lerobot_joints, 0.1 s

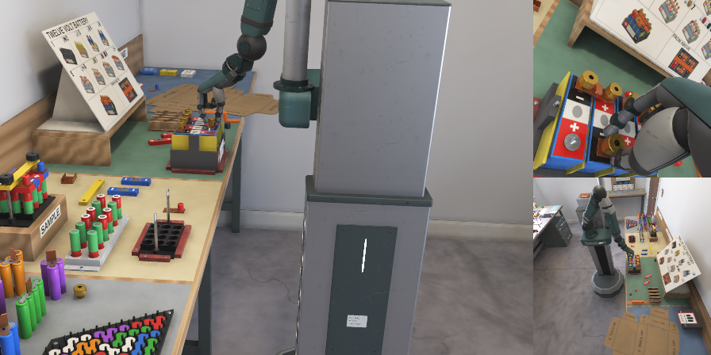R joints -62 31 137 -25 -1, 248 384 953, 1 -1 -100, 46 89 0, 0, tips 5 36 124, 27 57 125, 6 45 69. Torso joints 746. Base. Camera -1355 208 1431, 93 1 -37, 3 -100 4
{"j1.pos": -62.0, "j2.pos": 30.8, "j3.pos": 137.4, "j4.pos": -24.9, "j5.pos": -1.1, "grip.pos": 0, "thumb_x.pos": 4.5, "thumb_y.pos": 36.0, "thumb_z.pos": 123.9, "index_x.pos": 27.2, "index_y.pos": 57.0, "index_z.pos": 125.5, "middle_x.pos": 6.1, "middle_y.pos": 45.1, "middle_z.pos": 69.4, "t1.pos": 746.1, "forward.pos": 0.0, "left.pos": 0.0, "turn_left.pos": 0.0}

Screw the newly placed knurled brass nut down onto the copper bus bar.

{"j1.pos": -62.0, "j2.pos": 30.8, "j3.pos": 137.4, "j4.pos": -24.9, "j5.pos": -1.1, "grip.pos": 0, "thumb_x.pos": 12.9, "thumb_y.pos": 42.5, "thumb_z.pos": 122.8, "index_x.pos": 22.8, "index_y.pos": 48.3, "index_z.pos": 122.3, "middle_x.pos": 6.1, "middle_y.pos": 45.1, "middle_z.pos": 68.6, "t1.pos": 746.1, "forward.pos": 0.0, "left.pos": 0.0, "turn_left.pos": 0.0}
